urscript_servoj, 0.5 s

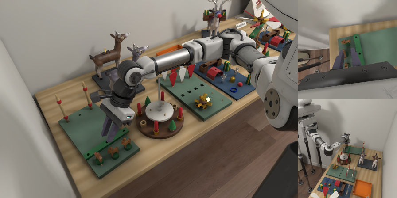R joints 22 80 -95 121 -93 60 -15, 514 372 117, -20 49 -85, 93 38 0, 22. Torso joints 671. Base. Camera 43 370 679, 71 -22 -67, -33 -94 -4
servoj([0.3795, 1.4014, -1.6552, 2.1059, -1.6236, 1.0404, -0.2618])
rq_move(203)
set_torso([0.671])
set_base([0.000, 0.000, 0.0000])

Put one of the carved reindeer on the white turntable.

servoj([0.3865, 1.3889, -1.6955, 2.1470, -1.6904, 1.0177, -0.2054])
set_base([0.000, 0.000, -0.0002])
